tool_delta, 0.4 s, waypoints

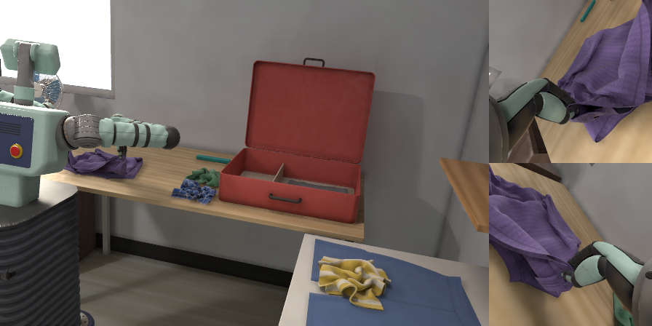R -505 648 1939, 0 100 0, 4 0 100, 0, tips 15 36 102, 16 49 105, 5 46 105. L -780 647 2024, 0 100 0, -57 0 -82, 0, tips 14 -38 102, 17 -44 105, 4 -42 103. Base. Camera 748, 2 31 95, 100 -8 0

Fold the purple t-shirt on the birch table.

R500500501t501523488i500480491m499491496 L500499502500500500500t502479489i500518491m500505497
